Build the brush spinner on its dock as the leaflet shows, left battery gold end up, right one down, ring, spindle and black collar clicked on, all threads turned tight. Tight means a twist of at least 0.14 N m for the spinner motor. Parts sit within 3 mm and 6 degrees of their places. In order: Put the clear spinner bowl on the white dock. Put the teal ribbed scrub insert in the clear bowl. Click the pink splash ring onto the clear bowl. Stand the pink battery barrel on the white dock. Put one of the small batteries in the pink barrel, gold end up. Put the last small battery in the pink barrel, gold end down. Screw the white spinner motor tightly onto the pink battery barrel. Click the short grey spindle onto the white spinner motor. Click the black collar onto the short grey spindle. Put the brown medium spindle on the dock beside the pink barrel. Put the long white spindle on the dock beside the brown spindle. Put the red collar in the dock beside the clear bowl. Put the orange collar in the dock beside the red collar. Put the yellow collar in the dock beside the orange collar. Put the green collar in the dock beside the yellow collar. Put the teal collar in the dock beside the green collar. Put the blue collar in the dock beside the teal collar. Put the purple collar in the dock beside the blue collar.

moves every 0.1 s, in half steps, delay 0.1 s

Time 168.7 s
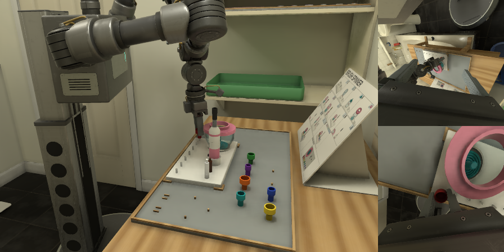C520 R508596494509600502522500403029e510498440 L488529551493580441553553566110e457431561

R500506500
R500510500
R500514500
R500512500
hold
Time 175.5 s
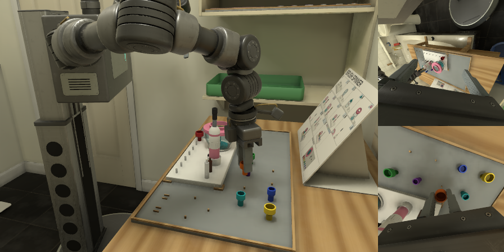C520 R534587420509600502524500403027e480496386 L488529551493580441553553566110e458431561

R428440549501494502500e472460489
R410468565501492502500
R403488575501492502500
R405504588499492503500
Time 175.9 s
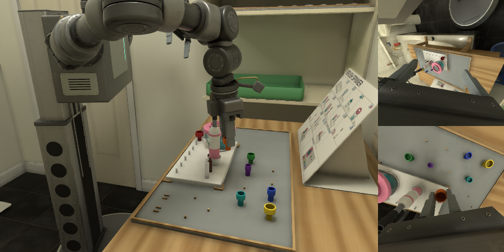C520 R520576430509600502528500404027e476490384 L488529551493580441553553566110e458431561

R418510599501492502500
R437514612501492502500e561484564
R457518620501492502500e579482590
R477522628501492502500
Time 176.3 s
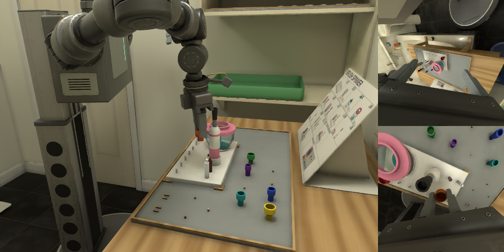C520 R505578449509600503533500405027e486487396 L488529551493580441553553566110e457432561

R490524628
R501526623502494499500
R506526611502494499500
R508526588
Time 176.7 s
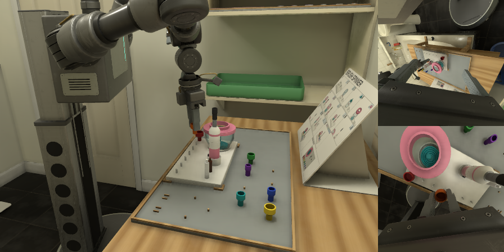C520 R503583473508600503537500407027e502489419 L488529551493580441553553566110e457431561

R505528560500498500500
R503528532
R501528511e511516517
R501522502
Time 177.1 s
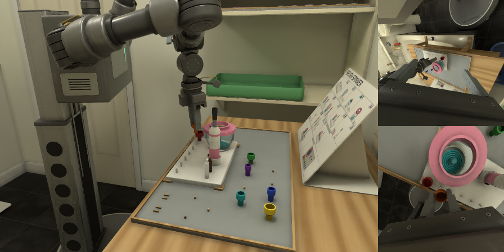C520 R504588484508600503538499408027e506493428 L488529551493580441553553566110e457431561

R500514500
R500506500500498500500
hold
hold
